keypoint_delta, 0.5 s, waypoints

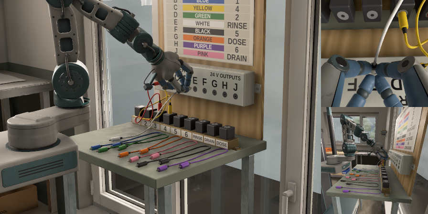R 75 350 1819, 56 66 50, -11 -54 83, 10, tips 0 -20 156, 15 0 155, 0 10 153, -9 0 153. Base. Camera 523, -1 23 97, 100 2 0

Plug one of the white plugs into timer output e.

R507505505501490512502501495t500504499i495500498m500501500r499500500 B500500500
